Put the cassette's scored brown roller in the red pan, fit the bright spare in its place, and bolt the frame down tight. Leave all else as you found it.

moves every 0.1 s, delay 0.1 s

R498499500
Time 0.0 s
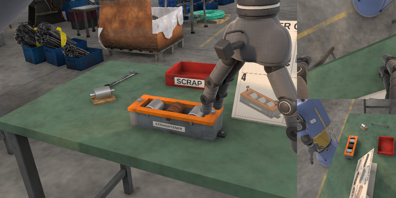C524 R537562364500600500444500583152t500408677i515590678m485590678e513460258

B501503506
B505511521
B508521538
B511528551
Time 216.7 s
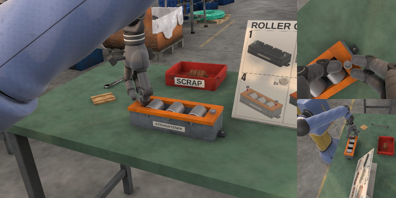C524 R485593458500600500455500589016t500480658i515518660m485519660e532473365

R499499501500451500500
R500498501500452500500e496494499
R500498501500453500500e501502500
R499499501500453500500
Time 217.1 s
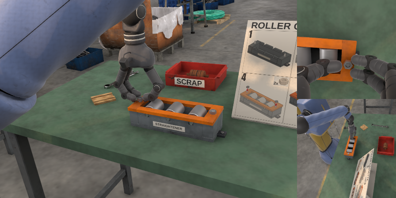C524 R485593458500600500408500539016t500480658i515518660m485519660e530470365

R499500501500452500500
R499499502501451500500e496495500
R498498501501450500500
R497498501500450500500
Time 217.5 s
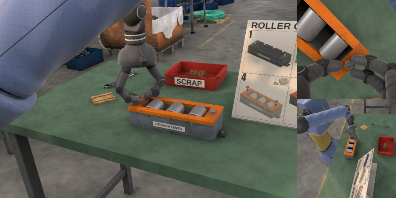C524 R485593459500600500405500469016t500480658i515518660m485519660e529469365

R498498501500450500500e495493501
R498499501500450500500
R498499500501450500500e494492500
R497499500501449500500
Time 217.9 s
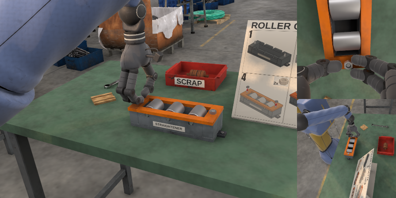C524 R485593459500600499450499413016t500480658i515518660m485519660e527466366

R497498500501450500500
R498498500500450500500e494493501
R498499500500451500500
R497499500500450500500e494492501
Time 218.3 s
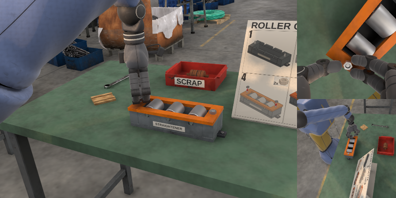C524 R485593459500600500522500402016t500480658i515518660m485519660e524462366

R497499499501450500500
R498498499501450500500e494492499
R498499499500451500500
R498498500500451500500
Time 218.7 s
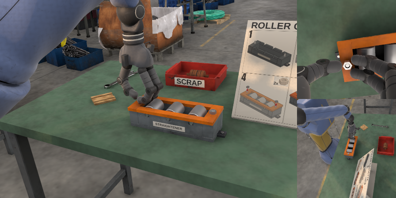C524 R484593459500600500582500442016t500480658i515518660m485519660e521458366

R499498499500451500500e493492499
R499498498501454500500
R498499499501470500500
hold
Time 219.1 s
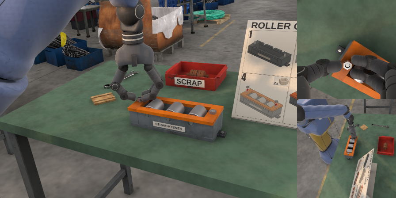C524 R484593458500600500600500506016t500480658i515518660m485519660e518454366

hold
R499498501500500500500
R498498500
hold
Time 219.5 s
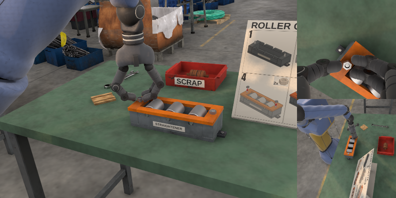C524 R484593459500600500599500510016t500480658i515518660m485519660e518454366

hold
hold
R499499500500502499500t500505500i500495500m500495500
R499499500500503499500
R499499500500504500500t500505500i500495500m500495500
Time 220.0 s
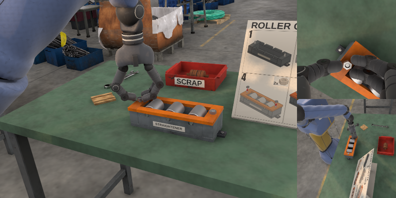C524 R484593458500600500600500508012t500482658i515516660m485516660e518454366

R499499500500506500500t500503500i500495500m500495500
R499499500500512500500t500498500i500495500m500495500
R499499501500521500500i500495500m500495500e503504501
R499499501500534500500t500500499i500500499m500499500
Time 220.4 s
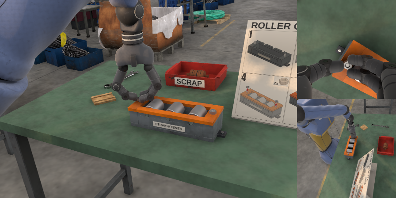C524 R484593458500600500600500494005t500483659i515511660m485511661e518455366

R498499502500544500500t500504499i500500499m500499499
R498500502500550500500t500506498i500500499m500497497e509511501
R499499502500551500500i500498499m500495497
R500499501500550500500m500495497e507510501
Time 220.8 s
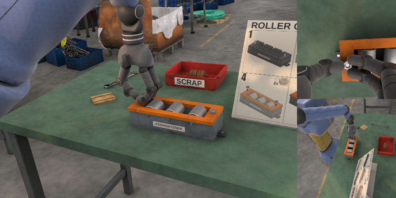C524 R484593459500600500576500435004t500485658i515510659m485512661e521458366

R500499501500550500500
R500500501499551500500m500494496
R500500501500551500500e508511500
R500500500500550500500
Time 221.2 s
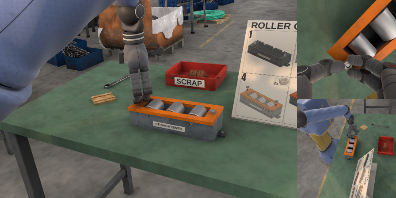C524 R484593459500600500513500401004t500486658i515510659m485513661e524462366

R500500500500551500500e507510499
R500500500499551500500
R500499500499550500500
R500500500500551500500e508511498
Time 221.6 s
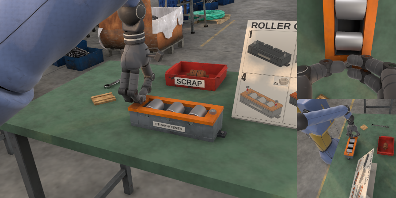C524 R485593459500600500442500418004t500486658i515510659m485513661e526465366

R500500499500550499500
R499500499500550499500e506509499
R499500499500548500500
R499500499500548500500e507510499
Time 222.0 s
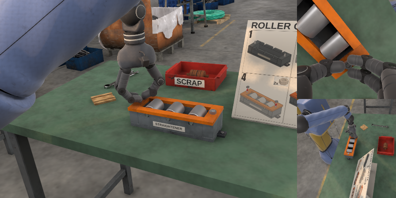C524 R485593458500600500403500477003t500486658i515510659m485513661e529469365

R499500499500549500500
R499500500500548500500e506509500
R499500500500548500500
R498500500499548500500t500502499m500493495e505509500
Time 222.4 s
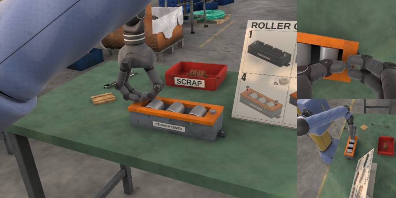C524 R485593458500600500411500546003t500486658i515510659m485513661e531472365

R498500500499548500500
R498500500500549500500e505508499
R499499500500548500500
R498499500500549500500e505508500
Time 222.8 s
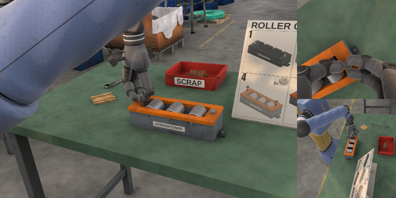C524 R485593458500600500463500593004t500485658i515510659m485512660e533475365

R498500500500548500500
R498500500500548500500e504508500
R498500500500547500500
R499500500500533500500
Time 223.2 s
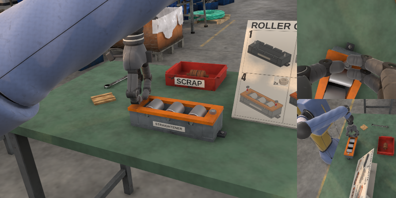C524 R484593458500600500532500595004t500485658i515510659m485512660e535478365

R499499500500513500500
hold
hold
R499500500500498500500t500502499i500499500m500496498e498495498
